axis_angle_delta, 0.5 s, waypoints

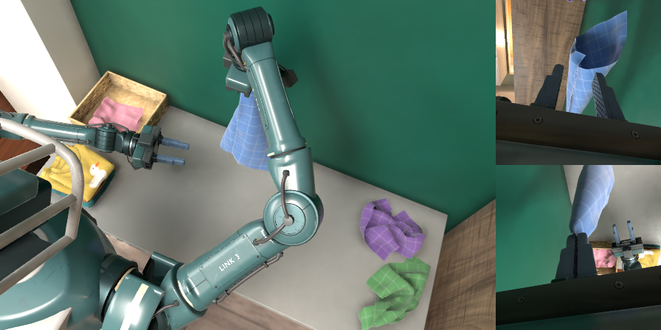R 507 -207 1250, 26 9 -96, -96 -3 -26, 2. L 447 -58 953, 22 -97 -5, 97 22 1, 38. Base. Camera -14 -397 1911, 46 15 -88, 39 -92 5

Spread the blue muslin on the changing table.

right position: 0.0 0.0 0.0; rotation: 0.11 -0.02 0.99 0.5; gripper: 0.0
left position: 1.8 -6.5 -0.7; rotation: -0.56 -0.08 -0.83 5.4; gripper: 4.1
base: 0.0 0.0 0.0
